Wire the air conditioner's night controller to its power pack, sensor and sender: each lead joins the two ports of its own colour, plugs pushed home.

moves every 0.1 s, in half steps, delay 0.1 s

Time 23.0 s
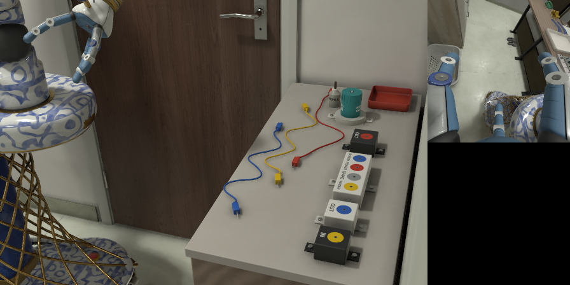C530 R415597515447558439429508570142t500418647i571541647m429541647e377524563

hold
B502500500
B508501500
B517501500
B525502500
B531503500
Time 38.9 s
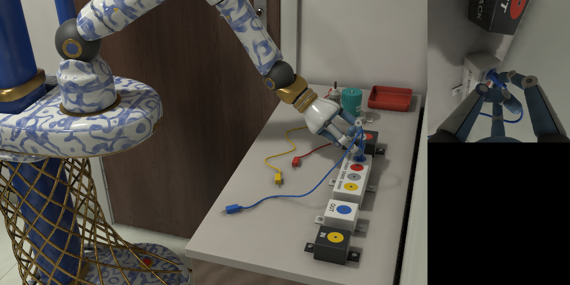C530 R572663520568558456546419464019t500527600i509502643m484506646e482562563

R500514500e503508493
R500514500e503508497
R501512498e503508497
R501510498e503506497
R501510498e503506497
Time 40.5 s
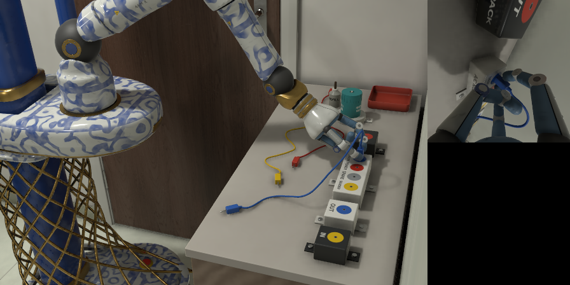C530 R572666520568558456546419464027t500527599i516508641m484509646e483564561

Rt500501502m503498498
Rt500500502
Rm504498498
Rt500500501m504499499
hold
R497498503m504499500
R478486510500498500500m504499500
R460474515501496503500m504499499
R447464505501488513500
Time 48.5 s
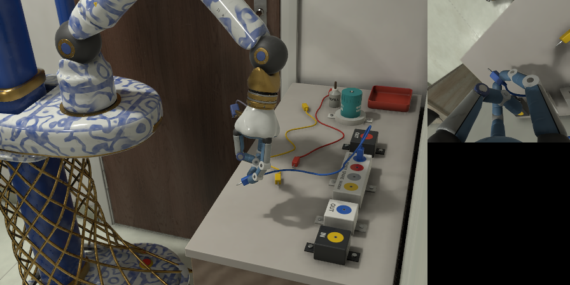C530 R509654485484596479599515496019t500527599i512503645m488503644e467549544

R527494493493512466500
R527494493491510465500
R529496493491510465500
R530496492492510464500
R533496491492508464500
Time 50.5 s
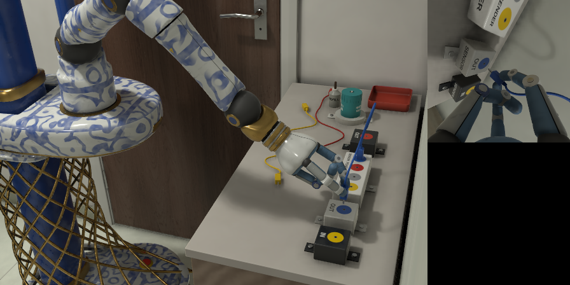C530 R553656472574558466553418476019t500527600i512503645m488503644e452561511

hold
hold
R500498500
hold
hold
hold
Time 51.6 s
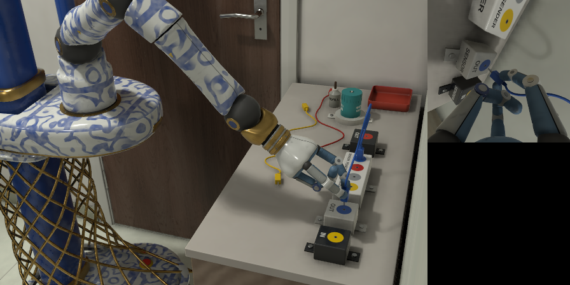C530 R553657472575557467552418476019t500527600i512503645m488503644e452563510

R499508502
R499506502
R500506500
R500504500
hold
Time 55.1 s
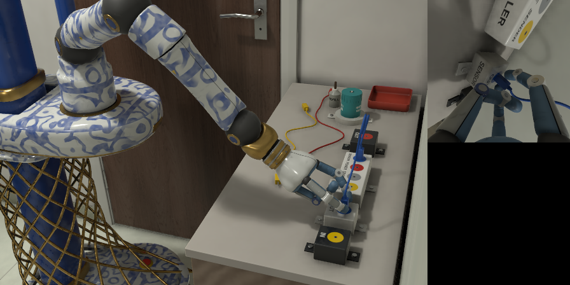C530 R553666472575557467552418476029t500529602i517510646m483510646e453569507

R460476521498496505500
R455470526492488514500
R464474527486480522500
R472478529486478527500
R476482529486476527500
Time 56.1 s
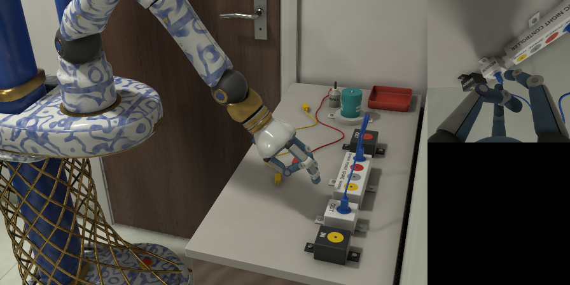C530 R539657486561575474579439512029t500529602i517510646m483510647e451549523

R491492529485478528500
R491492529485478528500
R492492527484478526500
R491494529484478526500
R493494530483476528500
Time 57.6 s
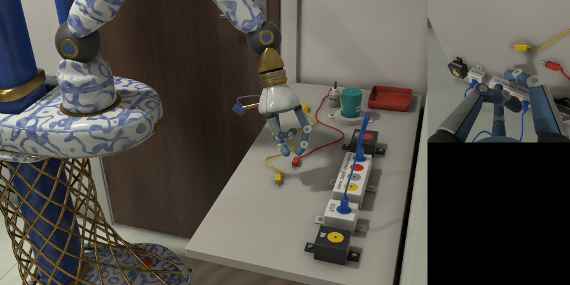C530 R531654508516591461564520574029t500529602i517510646m483510647e465543556

R493504534486476527500
R492504533486478527500
R492506533484478526500
R493512536484478526500
R492520533483478528500
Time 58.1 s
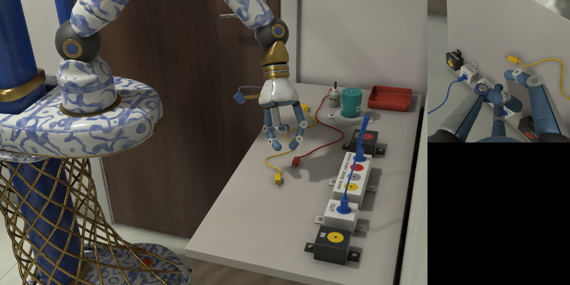C530 R528655517504587450539545581029t500529602i517510646m483510647e469545565

R491528529483478528500
R494536519485478524500
R494540508488482521500
R496538498492488512500
R498534495498494505500
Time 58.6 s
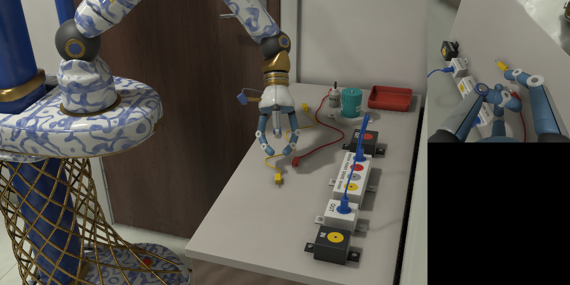C530 R526663523495579438510562578029t500529602i517510646m483510647e476553572

R498520495
R499506497500500500500
R500500500
hold
hold
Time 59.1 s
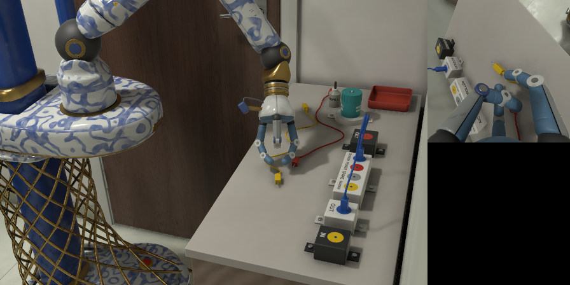C530 R526668522495578437507563577029t500529602i517510646m483510647e478556573

hold
hold
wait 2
R497508477
R496520459502500501500
R496524465
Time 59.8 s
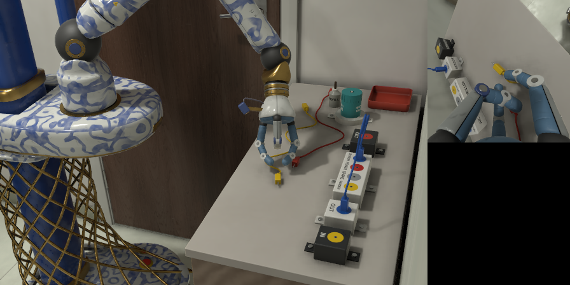C530 R526668520495578437507563577029t500529602i517510646m483510647e479557572

R497522483
R498516495
R501512498
R501506498
hold
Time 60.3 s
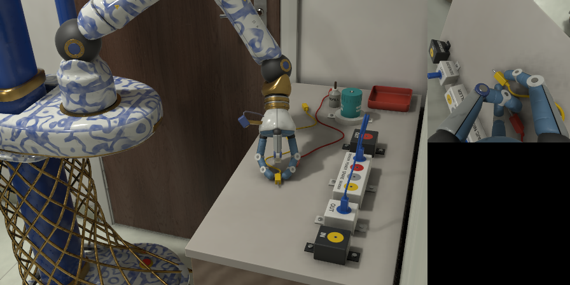C530 R525674515495578438506562578029t500529602i517510646m483510647e481560569

Ri500499501
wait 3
Ri500501500
hold
Ri501502500
hold
Ri501503500
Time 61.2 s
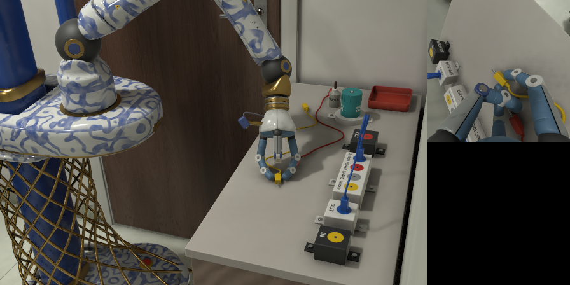C530 R525674515495578438506562578028t500529602i517509647m483509647e481561569

Ri501502500m506497501
Ri495498500m513493493
Ri488493495m513493493
Rm512493493
Ri489495494m513495492
Rm514497492
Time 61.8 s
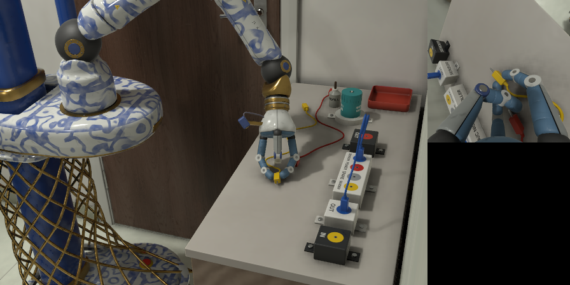C530 R525674515495578438506562578021t500529602i515506646m490502644e481561569

Rm514499493
Rt500499498i490499496m513500493
hold
Rt500499498m512500494
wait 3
R493474492501500498500
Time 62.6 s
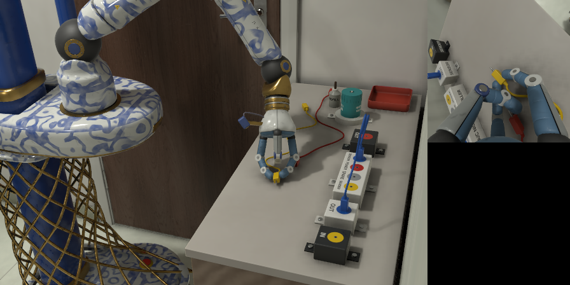C530 R525674515495578438506562578020t500528600i516506646m491501643e481561569

R485448485502502495500
R472446470505508485500
R462460457507514475500
R458472453509516469500
R458482453511516466500
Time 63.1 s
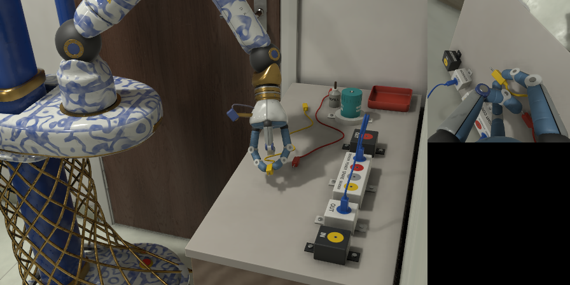C530 R520664509501580441517558579019t500527600i516506646m491501643e473550567

R460490452513516466500
R462496452514516469500
R465498451514516469500
R468498453515514467500
R472496455515514467500
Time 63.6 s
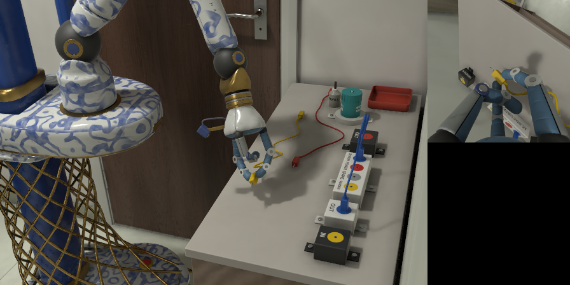C530 R510662496518584449545539580020t500528600i516506646m491501643e467543564

R477496453517514468500
R485494450517514468500
R493492451518514469500
R510488458518514469500
R523484464520514470500
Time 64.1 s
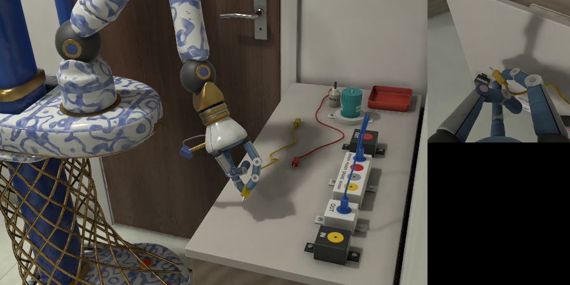C530 R506660484537583459564510577019t500527600i516506646m491501643e466544557

R531482475521512472500
R537482481522512470500
R542482490522514470500
R546484496523514473500
R547484499523514473500
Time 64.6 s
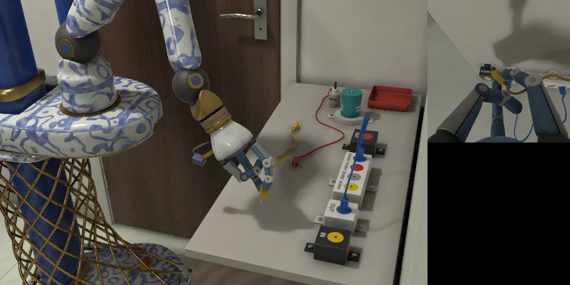C530 R515656478554578469571477566020t500528600i516506646m491501643e461543543

R548484502525514474500
R550486507525514474500
R551488510527516475500
R553490515526516477500
R555490518528516477500
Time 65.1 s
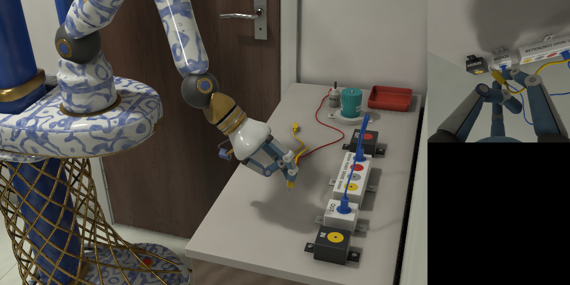C530 R529652479568570478570446546019t500527600i516506646m491501643e460545538

R556490521528518477500
R557494524529518480500
R564496529528518482500
R567502532527518484500
R567512532526518485500
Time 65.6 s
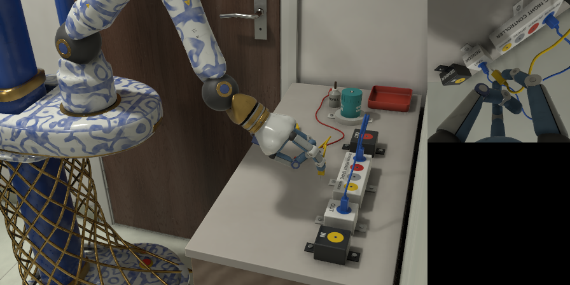C530 R545650485577561483564425518020t500528600i516506646m491501643e462549535

R562520528523518488500
R545526516514512493500
R530526507506506496500
R514516502503502499500
hold
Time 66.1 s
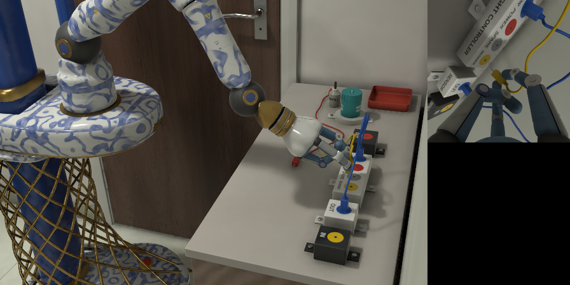C530 R559655491580558483558419496019t500527600i516506646m491501643e469557535

hold
R498500499
hold
hold
hold
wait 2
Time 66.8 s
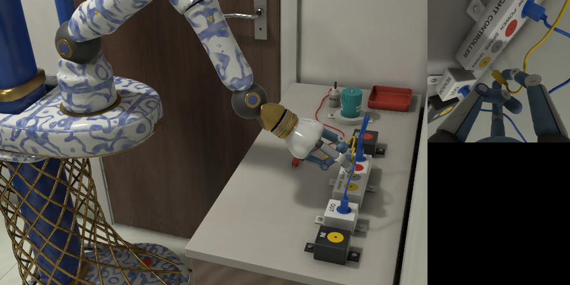C530 R560656491580558483558419496019t500527600i516506646m491501643e470557535

hold
hold
R498508499501500498500
R498516499503500499500
R498516499
R500510500
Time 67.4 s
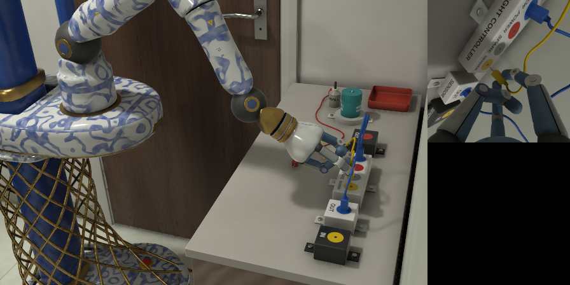C530 R560658491580558483558419495020t500528600i516506646m491501643e470558534

R499506502
R500504500
R500504500
R500504500
hold
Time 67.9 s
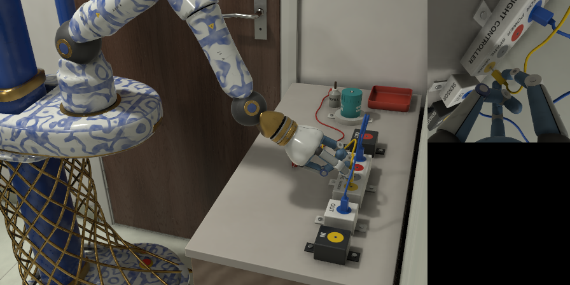C530 R560660491580558484558418495019t500527600i516506646m491501643e471560534

R500500500
hold
hold
R500496500
R500492500
R501492498502500501500
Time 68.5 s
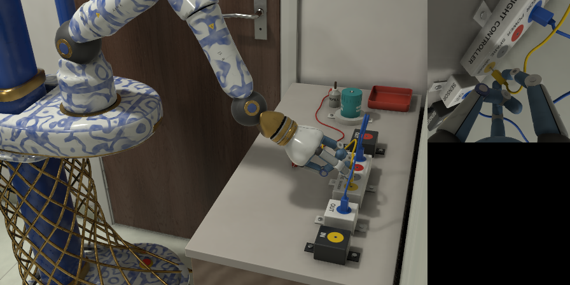C530 R560659491580558483558418495020t500528600i516506646m491501643e471560534

R502498496
hold
R501502498
R500502500
R500506500
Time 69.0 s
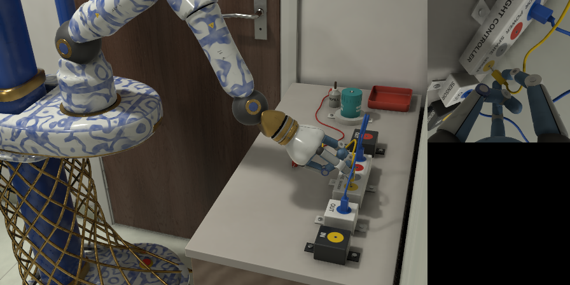C530 R560659491580558484558419495019t500527600i516506646m491501643e470560533

R500506500
R500504500
hold
hold
hold
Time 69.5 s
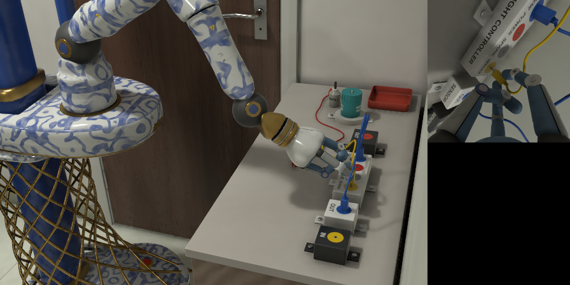C530 R560660491580558484558419495020t500528600i516506646m491501643e471560533

R500504500
R500510500502500501500
R500514500
R500516500
R500516500
R500518500
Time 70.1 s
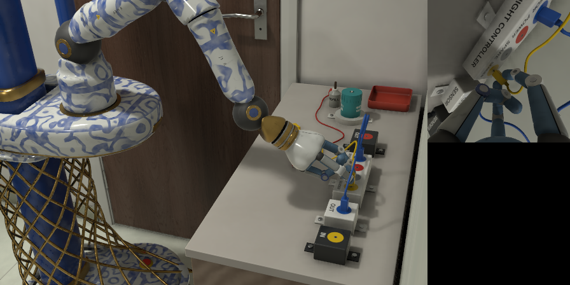C530 R560662491580558484558419494020t500527600i516507646m491503643e472562533

R500518500
R500516500
R499512502
R500512500
hold
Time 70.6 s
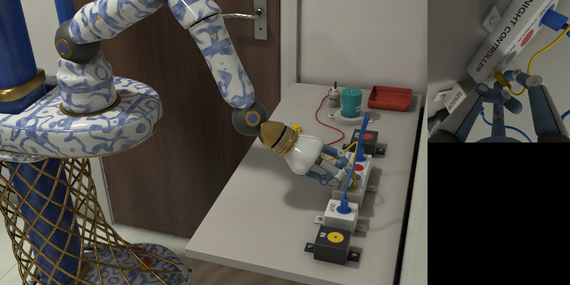C530 R560665491580558484558419494021t500528600i515510646m491504643e473564532

R500510500
hold
hold
hold
Rt500500499i502499501m494503500
Ri503498501m494503499
